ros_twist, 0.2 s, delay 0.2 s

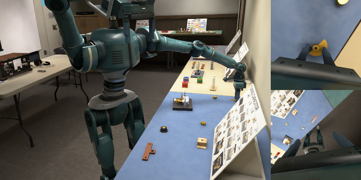R 394 -137 510, 0 0 -100, 0 -100 0, 110. L 391 685 21, 1 -2 -100, -56 83 -2, 44. Base. Camera 1091 -745 631, -73 60 -34, 65 76 -4

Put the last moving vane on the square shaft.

right_twist: {linear: {x: 0.000, y: 0.000, z: 0.000}, angular: {x: 0.00, y: 0.00, z: 0.00}}
right_gripper: {position: 0.110}
left_twist: {linear: {x: 0.000, y: -0.001, z: -0.002}, angular: {x: 0.00, y: 0.00, z: 0.00}}
left_gripper: {position: 0.044}
cmd_vel: {linear: {x: 0.000, y: 0.000}, angular: {z: 0.00}}
